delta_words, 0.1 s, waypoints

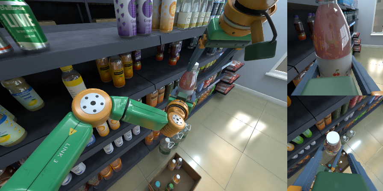R 182 139 304, 5 87 49, 99 0 -11, 60. L 183 279 365, 47 16 87, 88 1 -47, 64. Camera 1489, 0 64 77, 100 0 0

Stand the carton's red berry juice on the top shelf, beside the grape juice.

R left 4 up 4 near 38 tipaway 0 L left 54 up 46 away 29 ccw 9 close 13
